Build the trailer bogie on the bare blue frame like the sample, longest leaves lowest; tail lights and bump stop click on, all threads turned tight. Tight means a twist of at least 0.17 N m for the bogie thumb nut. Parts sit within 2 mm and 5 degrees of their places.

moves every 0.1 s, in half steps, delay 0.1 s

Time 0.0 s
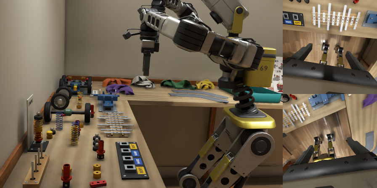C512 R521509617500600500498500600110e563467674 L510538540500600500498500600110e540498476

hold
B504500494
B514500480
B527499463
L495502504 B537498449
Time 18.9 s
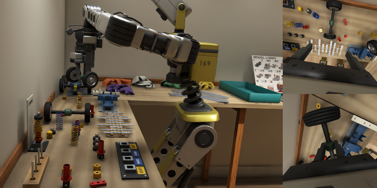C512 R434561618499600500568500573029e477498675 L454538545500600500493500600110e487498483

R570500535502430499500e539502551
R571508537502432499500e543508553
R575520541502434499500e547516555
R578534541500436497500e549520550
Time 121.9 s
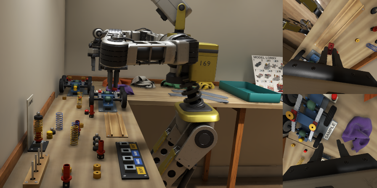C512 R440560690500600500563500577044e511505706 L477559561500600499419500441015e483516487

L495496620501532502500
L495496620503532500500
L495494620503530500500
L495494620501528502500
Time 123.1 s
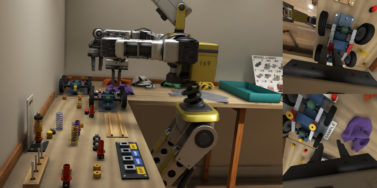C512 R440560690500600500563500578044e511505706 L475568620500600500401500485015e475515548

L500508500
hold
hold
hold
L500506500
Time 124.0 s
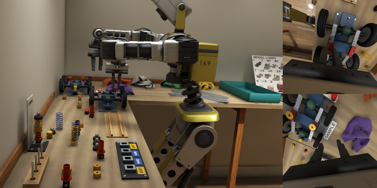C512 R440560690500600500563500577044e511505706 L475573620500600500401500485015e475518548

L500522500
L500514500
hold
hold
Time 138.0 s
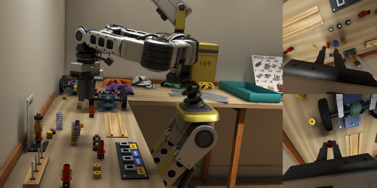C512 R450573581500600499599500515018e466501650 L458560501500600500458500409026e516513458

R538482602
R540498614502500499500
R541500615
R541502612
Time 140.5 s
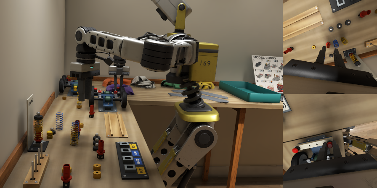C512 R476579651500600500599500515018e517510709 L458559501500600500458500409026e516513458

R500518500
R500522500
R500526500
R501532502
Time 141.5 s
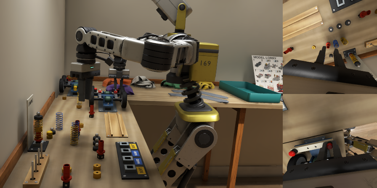C512 R476583650500600500599500515018e516511708 L458560501500600500458500409026e516513458

R501498502
R501492502
R500490500
hold
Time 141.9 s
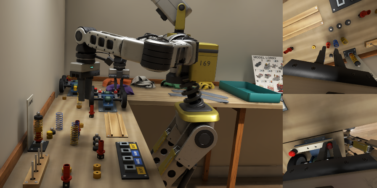C512 R476582651500600500599500516018e517511708 L458559501500600500458500409026e516513458

hold
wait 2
R500504500
R500508500
hold
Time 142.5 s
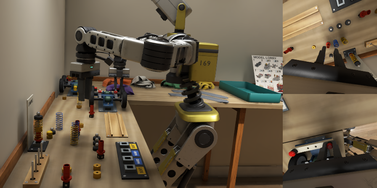C512 R476582651500600500599500516018e517511708 L458559501500600500458500409026e516513458

R500502500500500500511
hold
hold
hold
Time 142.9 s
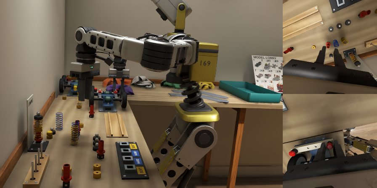C512 R476583651500600500599500516029e517511708 L458559501500600500458500409026e516513458

R500498500 L497498500502502499500
R500478500 L489488496502512499500
R500452503 L476482494500528500500
R499430511500504500500 L460500490500556500500
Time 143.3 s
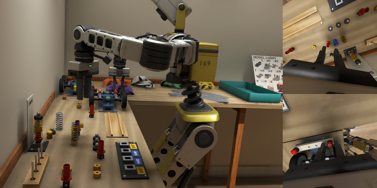C512 R476577651500600500599500516029e518511709 L456557500500600500449500414026e514513459

R499424530500510500500 L447522487500580500500
R496442566500526500500 L444530487500590500500
R495466605500544500500 L447528487501592502505
R495480623500556497500e582536506 L449528486501594502500
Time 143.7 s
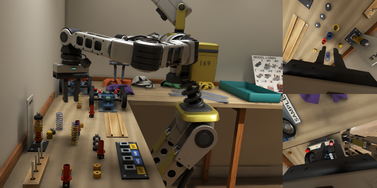C512 R476565665499600500600501496029e531513711 L444563497501600501408501461032e507515463

R496482622500562497500e565536502 L447530485501594502500
R494482613502558499500e547528499 L442536484498592501500
R496484603503548500500 L443546486498584501500
R496488585503536500500 L462562490500554500500
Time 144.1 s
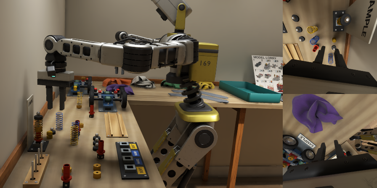C512 R475561689500600500590500456029e542519711 L432571494501600500404501527031e499518469

R498492562502524499500 L485572495501522502500
R497496534 L496560498
R499498511 L498538501
R498500501501500502500 L501520502
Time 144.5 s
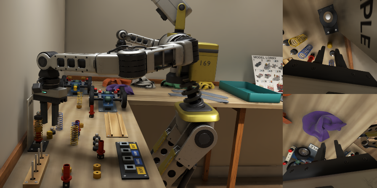C512 R475559698500600500585500447029e544520711 L430583494500600501407500536031e498522471

hold
hold
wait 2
L500508497498500501500
L503516495
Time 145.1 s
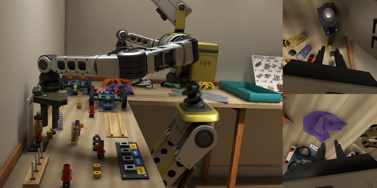C512 R475560698500600500585500447029e544520711 L430584494500600501407500536031e498523470

L503520495
L503522497499500498500
L500528500
L498532501
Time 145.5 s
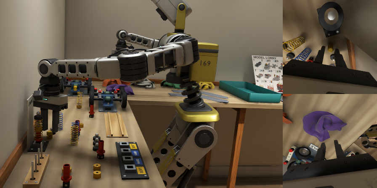C512 R475560698500600500585500447029e544520711 L431589493500600500407500536031e498525471

L500522500
hold
hold
L500498500500500500469
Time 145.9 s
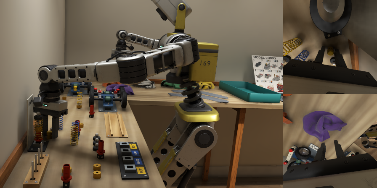C512 R475560698500600500585500447029e544520711 L430592493500600500407500536031e498526471

hold
L500500500
hold
L500496500
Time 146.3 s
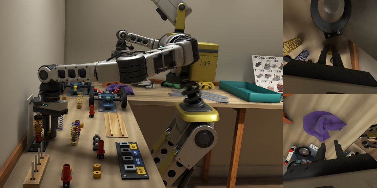C512 R475560698500600500585500447029e544520711 L430592493500600500407500536019e498526471

L500478500
L500454500
L500428500
L502412506
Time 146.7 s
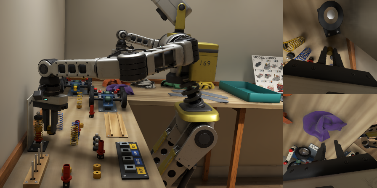C512 R475560698500600500585500447029e544520711 L431585493500600499407500536019e498524470

L511414528500496500500
L522432553500494500500e500470497
L532464580500490500500e493480504
L540490602500486500500
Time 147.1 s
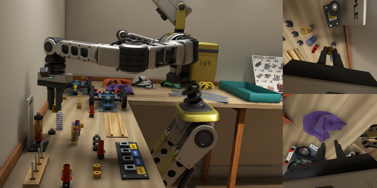C512 R475560698500600500585500447029e544520711 L435569504499600499405500532019e498516469

L544504613502484499500
L544504613502482499500
L544506610500482500500
L544506610500480500500
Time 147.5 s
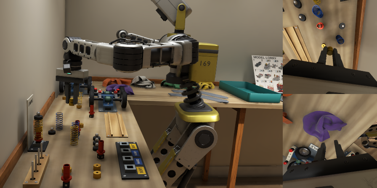C512 R475560698500600500585500447029e544520711 L443569525500600499402500521019e495517473

L544506610502480499500
L543504611502480499500
L543504611500478500500
L544504610500478500500
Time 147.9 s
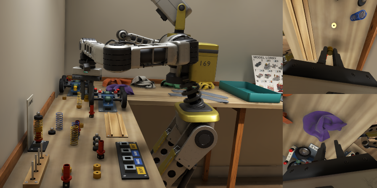C512 R475560698500600500585500447029e544520711 L454570552500600499400500504019e483520487

L544504610501480502500
L545506611501482502500
L544506610502484499500
L540506605502486499500
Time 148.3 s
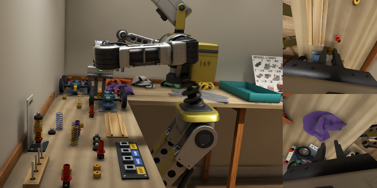C512 R475560698500600500585500447029e544520711 L463571573500600499400500492019e477521500

L533516588500488500500
L526526564501492502500
L513530534
L503530510
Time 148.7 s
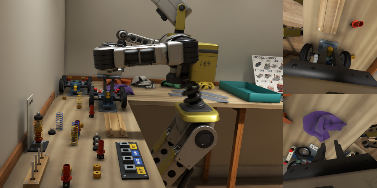C512 R475560698500600500585500447029e544520711 L470576591500600499401499484019e473524519

L501520502
L500508500
hold
hold
hold
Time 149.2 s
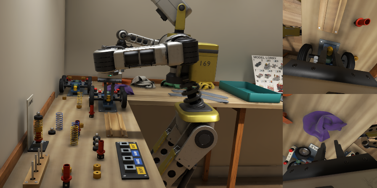C512 R475560698500600500585500447029e544520711 L470579591500600500401500484019e473526519

L500506506
L499514511
L499516508
L500512503
L500514500
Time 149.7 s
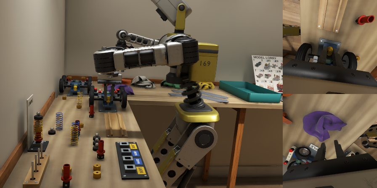C512 R475560698500600500585500447029e544520711 L470581592500600500401500485019e473527520

L500518500
L500522500
L500522500
R500500500 L500526500
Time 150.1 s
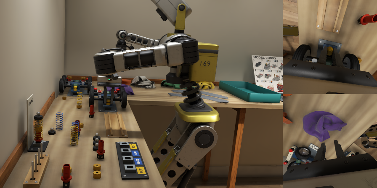C512 R475559698500600500585500447029e544520711 L470584592500600500401500484019e473528521

L500534500
hold
L500526497499500498500
hold
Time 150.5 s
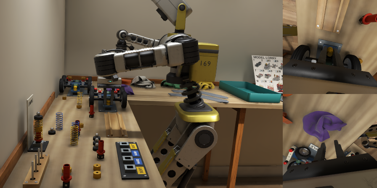C512 R475559697500600500585500447029e544520711 L470586593499600500401499484019e474529521

hold
L500514497
L500504497
L500500497
L500496497
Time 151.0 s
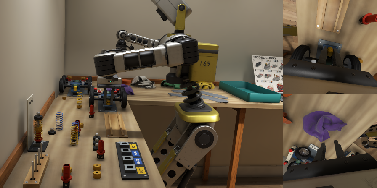C512 R475560698500600500585500447029e544520711 L470586593500600500401500484019e474529521

L500494497
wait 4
L500496497
L500498497
hold
L500500497499500498510
L500500497499500498507
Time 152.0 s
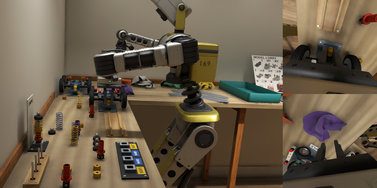C512 R475559698500600500585500447029e544520711 L470586593500600501401500484027e474529520

hold
hold
L500496500
L500478500
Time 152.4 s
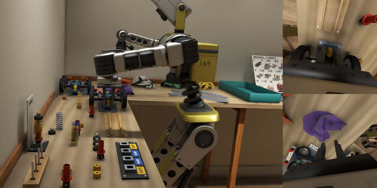C512 R475560698500600500585500447029e544520711 L470586592500600500401500484026e474529520

L498456501500498500500
L484438503500488500500
L467432505500472500500
L447442506500446500500
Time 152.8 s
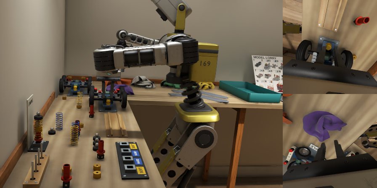C512 R475559698500600500585500447029e544520711 L467575593500600500403500478026e473525521

L433462508498426501508
L430482510498416501500
L431494509500412500500
L433498508501412502500
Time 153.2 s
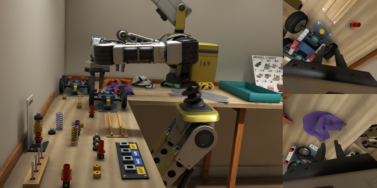C512 R475560698500600500585500447029e544520711 L453568595501600500429500429034e472520525

L433506508500416503500
L437528509498424501500
L444554509500438500500
L457568505501458502500
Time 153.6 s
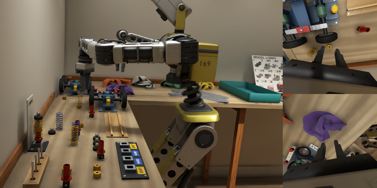C512 R475559698500600500585500447029e544520711 L439572596501600499482500402034e472520532

L473568502501478502500
L487552500498490501500
L498534501
L500520500
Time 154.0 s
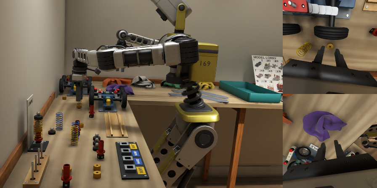C512 R475559698500600500585500447029e544520711 L434585597500600499499499400034e474526537

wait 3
L500500500
hold
hold
L500514500503500500500
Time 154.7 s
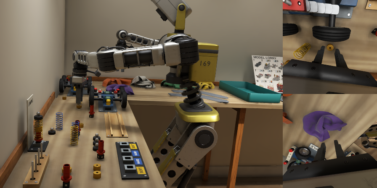C512 R475559698500600500585500447029e544520711 L434586597500600499498499400034e474527537

L499526498
L499532498
L500530500
L501518502
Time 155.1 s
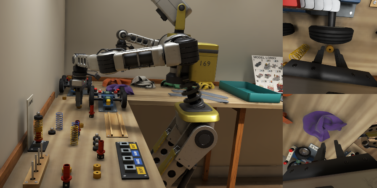C512 R475559698500600500585500447029e544520711 L434592597500600501498501400034e475530537

L500506500
hold
hold
L500500500500500500466
hold
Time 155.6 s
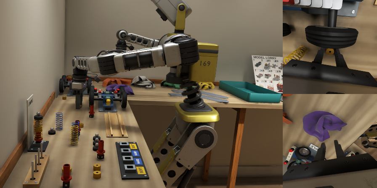C512 R475559698500600500585500447029e544520711 L434593597500600501498501400034e475531537

hold
hold
L500496500
L503478500
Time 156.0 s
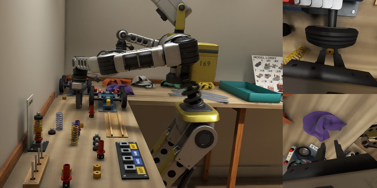C512 R475559698500600500585500447029e544520711 L434593597500600501498501400024e475531537

L505456503500498500500
L511434509500494500500
L517416517500490500500
L528406526500482500500
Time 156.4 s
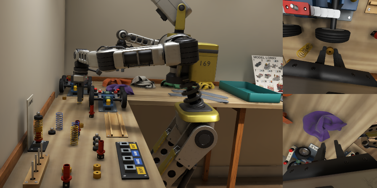C512 R475560698500600500585500447029e544520711 L436582598500600501501501400024e474527536

L540408534499472498500
L557438551499454498500
L572470565500440500500
L569492562500446500500
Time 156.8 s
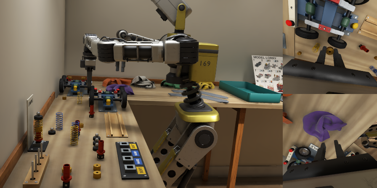C512 R475559698500600500585500447029e544520711 L446566607500600500529500404024e473518540

L554502548500460500500
L532516528502478499500
L512524511502492499500
L501518502
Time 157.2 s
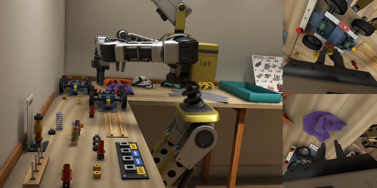C512 R475560698500600500585500447029e544520711 L456568616500600501551501414024e475519546

L500508500
hold
hold
hold
L500506500
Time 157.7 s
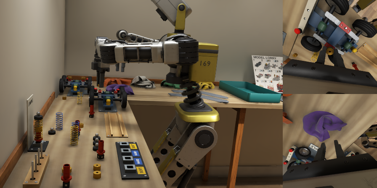C512 R475559698500600500585500447029e544520711 L456569616500600501552501414024e475521546

L498512501497500500500
L498514501
L500514500
L500512500
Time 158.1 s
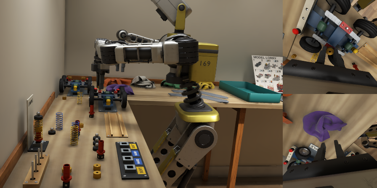C512 R475560698500600500585500447029e544520711 L456572616500600499552499414024e475521547

L500512500
hold
L500506500500508500500
L500506500500548500500
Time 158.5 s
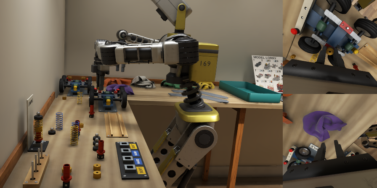C512 R475559698500600500585500447029e544520711 L456573616500600499551499414024e475522547

L501506502500592500500
L501506502500614500500
L500506500500620500500
L500506500500620500500
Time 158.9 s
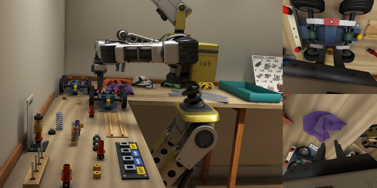C512 R475559698500600500585500447029e544520711 L456573616500600500476500403024e475520547

L500506500499618498500
L500506500499618498500
L500506500499618498500
L500506500500618500500
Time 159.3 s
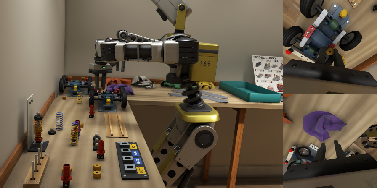C512 R475559698500600500585500447029e544520711 L456573616500600500415499447024e475519547

L500506500500620497500e502508499
L500506500499620498500
L500506500500618500500
L500506500500618500500
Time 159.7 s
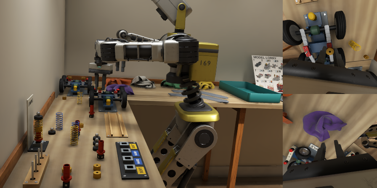C512 R475559698500600500585500447029e544520711 L456573616500600500409500542023e475519547

L500506500499618498500
L500506500499620498500
L498506501500620500500
L498506501500618500500
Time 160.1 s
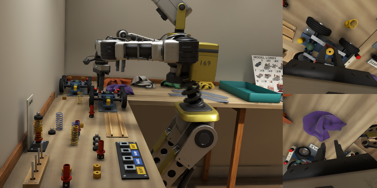C512 R475559697500600500585500447029e544520711 L456573616500600500464500593023e475518547

L498506501499618498500
L498506501499618498500
L498506501500618500500
L498504501500620500500
